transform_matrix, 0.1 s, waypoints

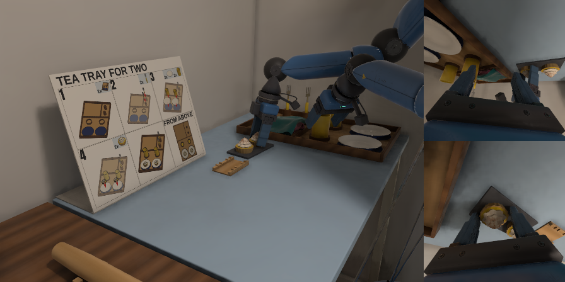R 549 85 28, 13 17 -98, -79 61 0, 63. L 361 33 111, 54 -35 -77, 55 84 0, 74. Base. Camera -87 1016 411, 63 -70 -33, -74 -67 0
right matrix: -0.600 -0.790 0.129 0.549 -0.772 0.614 0.167 0.085 -0.211 0.000 -0.977 0.028; gripper: 0.063
left matrix: -0.640 0.547 0.540 0.361 0.420 0.837 -0.350 0.033 -0.644 0.002 -0.765 0.111; gripper: 0.074
base: 0.000 0.000 0.000

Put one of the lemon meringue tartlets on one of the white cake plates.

right matrix: -0.601 -0.789 0.130 0.549 -0.771 0.614 0.166 0.085 -0.211 0.000 -0.978 0.028; gripper: 0.059
